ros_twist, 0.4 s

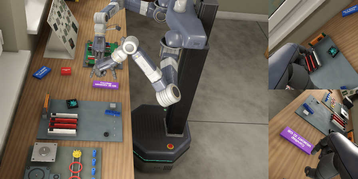R 446 82 120, -1 0 -100, 2 100 0, 19, tips 15 23 124, 16 71 126, 6 44 74, -10 40 66, -21 39 59. L 431 396 251, 1 0 -100, -100 0 -1, 72, tips 15 13 123, 15 -106 123, 6 -43 74, -10 -40 66, -21 -39 59. Base. Camera 438 1655 1293, -10 -74 -66, -99 3 11

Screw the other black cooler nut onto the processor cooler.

right_twist: {linear: {x: -0.088, y: 0.220, z: 0.000}, angular: {x: 0.00, y: 0.00, z: 0.00}}
right_gripper: {position: 0.019}
right_thumb: {thumb_x: 0.000, thumb_y: 0.000, thumb_z: 0.000}
right_index: {index_x: 0.000, index_y: 0.000, index_z: 0.000}
right_middle: {middle_x: 0.000, middle_y: 0.000, middle_z: 0.000}
right_ring: {ring_x: 0.000, ring_y: 0.000, ring_z: 0.000}
right_little: {little_x: 0.000, little_y: 0.000, little_z: 0.000}
left_twist: {linear: {x: 0.000, y: 0.000, z: 0.000}, angular: {x: 0.00, y: 0.00, z: 0.00}}
left_gripper: {position: 0.072}
left_thumb: {thumb_x: 0.000, thumb_y: 0.000, thumb_z: 0.000}
left_index: {index_x: 0.000, index_y: 0.000, index_z: 0.000}
left_middle: {middle_x: 0.000, middle_y: 0.000, middle_z: 0.000}
left_ring: {ring_x: 0.000, ring_y: 0.000, ring_z: 0.000}
left_little: {little_x: 0.000, little_y: 0.000, little_z: 0.000}
cmd_vel: {linear: {x: 0.000, y: 0.000}, angular: {z: 0.000}}
